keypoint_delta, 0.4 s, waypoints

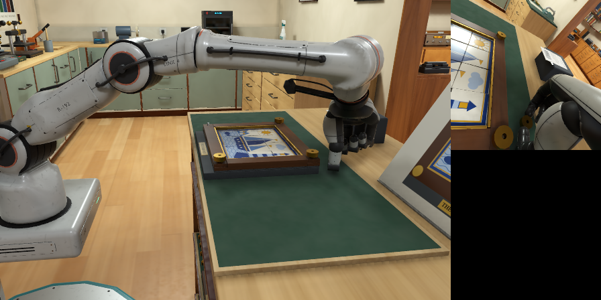R 259 338 787, 1 100 1, 38 -1 92, 9, tips 24 45 156, 25 90 157, 9 62 105, -14 57 94, -31 56 84. Base. Camera 346, 0 36 93, 100 -1 0

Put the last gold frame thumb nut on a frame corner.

R500503499503500507496501491t502512492i503484491m500500494r500500495l501501496 B500500500
